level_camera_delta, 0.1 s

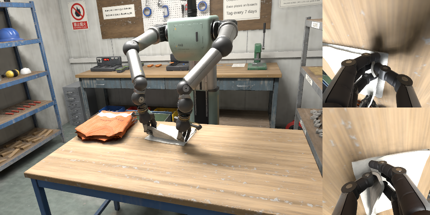R -108 611 1331, 20 96 19, 44 -26 86, 0, tips 0 -4 144, 23 -5 143, 0 12 150, -23 -4 144. L 65 611 1213, -9 94 34, -50 25 -83, 0, tips 0 3 142, 23 -1 143, 0 -13 148, -23 -1 144. Base. Camera 1449, -3 33 94, 100 8 0

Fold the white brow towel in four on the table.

R503504498t500515492i500500500m500483493r500497498 L504504498500500500500t500491495i500499501m500513495r500500500 B500500500
